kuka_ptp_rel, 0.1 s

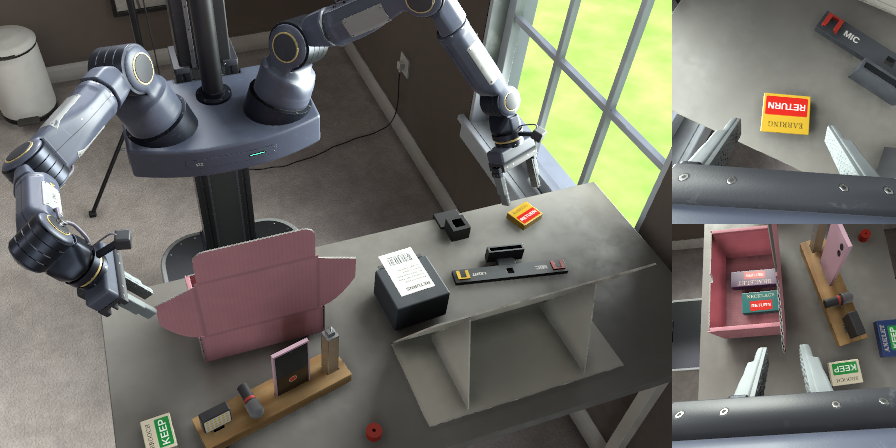R joints 31 79 101 42 101 -103 -76, 640 -237 226, 0 53 -85, 100 1 0, 34. L joints 39 42 -23 86 60 23 94, 441 627 65, 47 17 -87, 35 -94 0, 92. Torso joints 546. Base. Camera 1434 -157 1179, -66 22 -72, 31 95 1

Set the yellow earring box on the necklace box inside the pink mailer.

L: PTP_REL {A1 0.60, A2 2.01, A3 0.79, A4 -1.64, A5 0.64, A6 -0.54, A7 -0.35}
